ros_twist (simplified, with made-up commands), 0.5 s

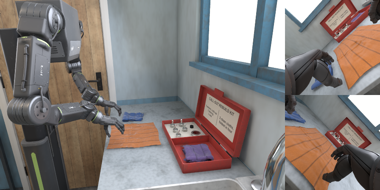R 271 -51 63, 23 2 -97, 96 14 23, 53, tips 13 6 105, 18 72 105, 3 72 105, -11 73 103, -23 75 92. L 255 163 69, 26 -1 -97, -97 1 -26, 53, tips 12 -6 105, 18 -72 105, 3 -72 105, -11 -73 102, -23 -75 92. Base. Camera 348 -926 514, 8 96 -28, 99 -9 -5

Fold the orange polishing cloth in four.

right_twist: {linear: {x: -0.022, y: -0.031, z: -0.006}, angular: {x: 0.02, y: -0.07, z: -0.16}}
right_gripper: {position: 0.053}
right_thumb: {thumb_x: 0.000, thumb_y: 0.000, thumb_z: 0.000}
right_index: {index_x: 0.000, index_y: 0.000, index_z: 0.000}
right_middle: {middle_x: 0.000, middle_y: 0.000, middle_z: 0.000}
right_ring: {ring_x: 0.000, ring_y: 0.000, ring_z: 0.000}
right_little: {little_x: 0.000, little_y: 0.000, little_z: 0.000}
left_twist: {linear: {x: -0.014, y: -0.027, z: -0.016}, angular: {x: 0.00, y: -0.02, z: 0.03}}
left_gripper: {position: 0.054}
left_thumb: {thumb_x: 0.000, thumb_y: 0.000, thumb_z: 0.000}
left_index: {index_x: 0.000, index_y: 0.000, index_z: 0.000}
left_middle: {middle_x: 0.000, middle_y: 0.000, middle_z: 0.000}
left_ring: {ring_x: 0.000, ring_y: 0.000, ring_z: 0.000}
left_little: {little_x: 0.000, little_y: 0.000, little_z: 0.000}
cmd_vel: {linear: {x: 0.000, y: 0.000}, angular: {z: 0.000}}
